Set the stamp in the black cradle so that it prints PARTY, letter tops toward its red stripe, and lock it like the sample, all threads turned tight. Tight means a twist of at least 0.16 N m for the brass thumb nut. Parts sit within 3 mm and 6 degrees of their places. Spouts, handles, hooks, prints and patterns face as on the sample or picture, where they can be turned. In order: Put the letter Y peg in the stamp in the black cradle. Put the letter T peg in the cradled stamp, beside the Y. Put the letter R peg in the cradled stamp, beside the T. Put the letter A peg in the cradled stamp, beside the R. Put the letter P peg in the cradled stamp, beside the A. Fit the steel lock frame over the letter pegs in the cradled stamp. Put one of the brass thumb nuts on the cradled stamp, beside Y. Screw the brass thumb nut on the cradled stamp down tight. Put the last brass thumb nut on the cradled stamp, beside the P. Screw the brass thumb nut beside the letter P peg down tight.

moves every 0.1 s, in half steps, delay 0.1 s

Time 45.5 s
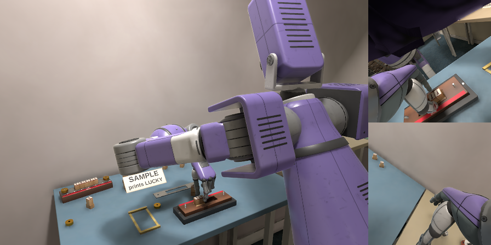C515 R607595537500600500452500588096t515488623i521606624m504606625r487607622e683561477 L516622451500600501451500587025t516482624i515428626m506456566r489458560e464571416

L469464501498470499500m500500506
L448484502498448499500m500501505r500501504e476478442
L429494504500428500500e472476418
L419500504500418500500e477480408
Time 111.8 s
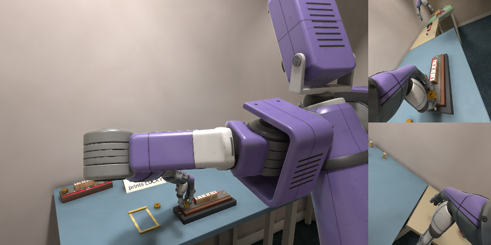C515 R616595521500600500451500587096t515488623i521606624m504606625r487607622e692561462 L501628443499600501438500422017t515471624i524437626m506440625r490459557e466550362

L502500496498582499500
L502500496496592498500
L502500496496600498500m501503499r500499499
L501500498496600498500e507506594
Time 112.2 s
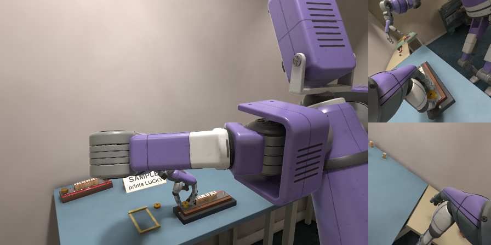C515 R616595521500600500451500587096t515488623i521606624m504606625r487607622e692561462 L501628443499600501403499476017t515471624i524437626m506440625r490458557e466553376

L501500498498602499500
L499498497497604501500
L499498497497602501500e521496583
L499500497497602501500
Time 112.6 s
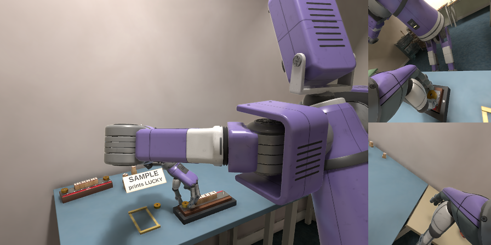C515 R616595521500600500451500587096t515488623i521606624m504606625r487607622e692561462 L502628443500600501413500550017t515471624i524437626m507439625r490457556e469553394

L498498499497602501500e526490572
L498498499499600502500e526480563
L498498499499600502500
L498498499499600502500e523484544
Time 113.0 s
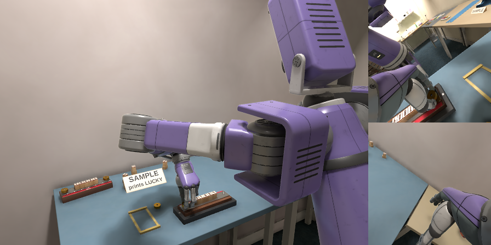C515 R616595521500600500451500587096t515488623i521606624m504606625r487607622e692561462 L502628443501600501473499596017t514471624i524438626m507440625r490457556e474551408

L498498499499588502500t501495499i499505499m500502499
L497498501499562502500t500499500i500501500m500499500
L500498500499540502500t500500499i500498500
L500498500500516500500t500501500i500498500m500498500
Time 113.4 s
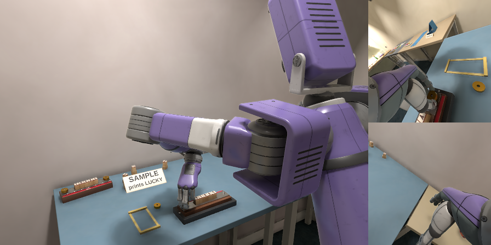C515 R616595521500600500451500587096t515488623i521606624m504606625r487607622e692561462 L501628443500600500530500595019t514473624i524438626m507439625r490457556e477548412

Lt500501500i500497500m500497500
L500500500t500502500i500497500m500497500
Lt500504500i500494499m500493500r500501503
Lt501503500r500501505
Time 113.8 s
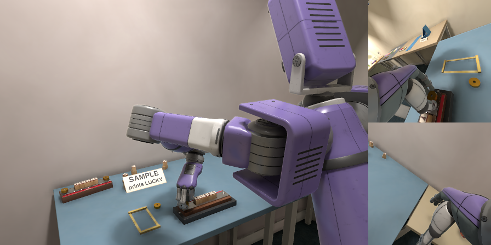C515 R616595521500600500451500587096t515488623i521606624m504606625r487607622e692561462 L501627443500600500534500594024t514475624i524434626m507436625r490457556e477548412

Lt501501500r500501505
L503500499i500499500r500501506
Lr500501505
Lr500501504
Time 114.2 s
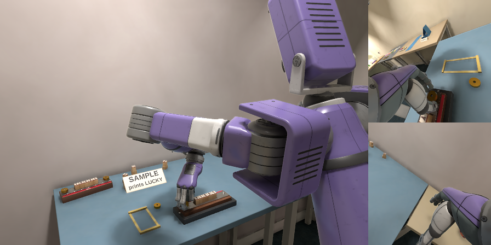C515 R616595521500600500451500587096t515488623i521606624m504606625r487607622e692561462 L502628443500600500533500594031t515476624i524430625m507431625r490459563e477548412

hold
hold
L500492500500484500500
L500486500500464500500
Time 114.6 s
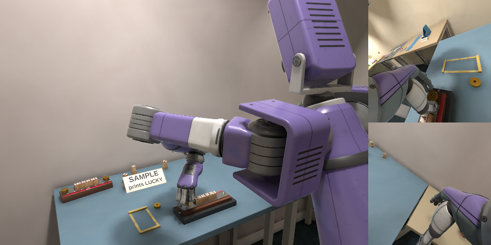C515 R616595521500600500451500587096t515488623i521606624m504606625r487607622e692561462 L502627443500600500529500596031t515476624i524430625m507431625r490460566e477548412

L500490500500436500500e492500485
L500498500500412500500e487502476
L500500500500402500500
L500500500500400500500
